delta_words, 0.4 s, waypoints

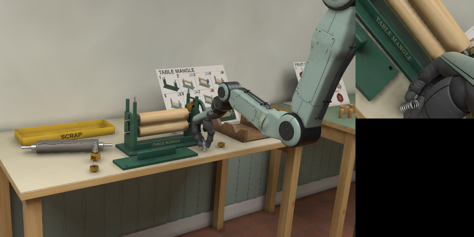R 131 523 1551, 13 99 12, -68 0 73, 11, tips 19 41 148, 31 71 150, 7 70 150, -13 49 74. Base. Camera 558, 1 27 96, 100 -5 0

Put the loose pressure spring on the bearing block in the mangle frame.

R up 32 close 11t501514496i498492497m500493497r500501497 B500500500
